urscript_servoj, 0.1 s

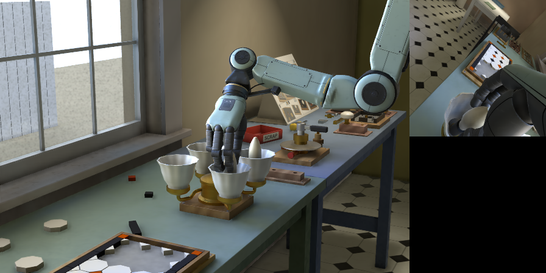R joints 27 7 98 37 -99 -78, 509 -83 956, 1 -1 -100, 52 85 0, 36, tips 19 28 149, 31 84 150, 8 83 150, -13 48 79. Torso joints 819. Base. Camera 712 1388 1377, -9 -97 -23, -100 10 0
servoj([0.4772, 0.1239, 1.7078, 0.6501, -1.7277, -1.3598])
rq_move(175)
set_thumb([0.019, 0.028, 0.149])
set_index([0.031, 0.084, 0.150])
set_middle([0.008, 0.083, 0.150])
set_ring([-0.013, 0.048, 0.079])
set_torso([0.819])
set_base([0.000, 0.000, 0.0000])

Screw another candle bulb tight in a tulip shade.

servoj([0.4460, 0.2482, 1.5414, 0.6562, -1.9264, -1.6729])
rq_move(176)
set_thumb([0.019, 0.029, 0.149])
set_base([0.000, 0.000, -0.0003])
